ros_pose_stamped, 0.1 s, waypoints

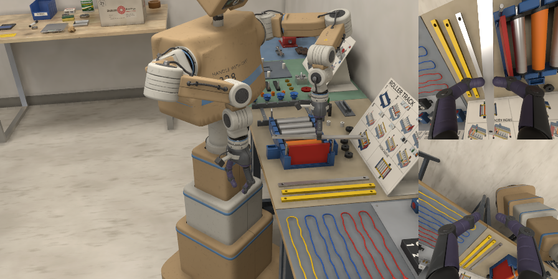R 342 -329 185, 0 0 -100, -98 18 0, 27, tips 0 -22 146, 0 21 147. L 372 115 152, 8 -8 -99, -51 85 -11, 12, tips 0 15 130, 0 -13 130. Base. Camera 1014 -1206 995, -58 65 -50, 77 64 -5
right_pose: {position: {x: 0.3419, y: -0.3286, z: 0.1847}, orientation: {x: -0.640, y: 0.769, z: 0.001, w: 0.001}}
right_gripper: {position: 0.0271}
right_thumb: {thumb_x: 0.0000, thumb_y: -0.0223, thumb_z: 0.1458}
right_index: {index_x: 0.0000, index_y: 0.0215, index_z: 0.1467}
left_pose: {position: {x: 0.3716, y: 0.1146, z: 0.1522}, orientation: {x: -0.266, y: 0.962, z: -0.048, w: 0.028}}
left_gripper: {position: 0.0122}
left_thumb: {thumb_x: 0.0000, thumb_y: 0.0154, thumb_z: 0.1300}
left_index: {index_x: 0.0000, index_y: -0.0134, index_z: 0.1303}
base: {forward: 0.0000, left: 0.0000, turn_left: 0.000}

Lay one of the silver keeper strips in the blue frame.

right_pose: {position: {x: 0.3420, y: -0.3285, z: 0.1849}, orientation: {x: -0.637, y: 0.771, z: -0.001, w: 0.000}}
right_gripper: {position: 0.0272}
right_thumb: {thumb_x: 0.0000, thumb_y: -0.0225, thumb_z: 0.1462}
left_pose: {position: {x: 0.3432, y: 0.1719, z: 0.1590}, orientation: {x: -0.051, y: 0.998, z: -0.028, w: 0.021}}
left_gripper: {position: 0.0000}
left_thumb: {thumb_x: 0.0000, thumb_y: -0.0005, thumb_z: 0.1193}
left_index: {index_x: 0.0000, index_y: 0.0096, index_z: 0.1146}
base: {forward: 0.0003, left: 0.0000, turn_left: 0.001}
